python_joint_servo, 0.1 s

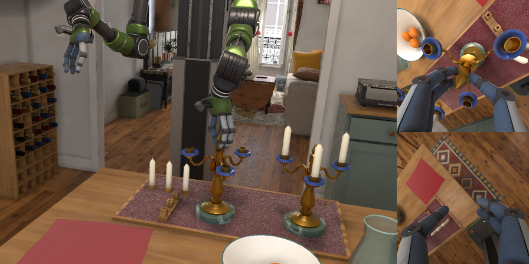R joints 21 4 117 40 -86 115, 538 -320 417, 34 -7 -94, -64 -75 -17, 51, tips 0 -35 145, 12 33 146, -12 33 146. L joints 1 44 32 18 -98 37, 666 211 252, 19 12 -98, -76 -61 -22, 17, tips 0 18 144, 12 -18 146, -12 -15 146. Torso joints 841. Base. Camera 1792 324 632, -94 -15 -30, -18 98 6
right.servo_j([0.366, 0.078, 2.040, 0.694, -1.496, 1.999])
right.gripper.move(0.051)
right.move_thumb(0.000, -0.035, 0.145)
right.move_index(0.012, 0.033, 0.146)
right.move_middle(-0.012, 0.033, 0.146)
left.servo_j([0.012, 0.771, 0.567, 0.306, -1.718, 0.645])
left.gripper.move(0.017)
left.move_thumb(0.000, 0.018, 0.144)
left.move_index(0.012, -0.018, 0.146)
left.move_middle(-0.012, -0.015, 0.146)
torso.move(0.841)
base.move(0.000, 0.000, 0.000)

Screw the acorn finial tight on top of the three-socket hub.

right.servo_j([0.365, 0.079, 2.038, 0.693, -1.496, 2.000])
left.servo_j([-0.005, 0.831, 0.451, 0.037, -1.765, 0.056])
left.gripper.move(0.002)
left.move_thumb(0.000, 0.005, 0.140)
left.move_index(0.012, -0.005, 0.141)
left.move_middle(-0.012, -0.003, 0.141)
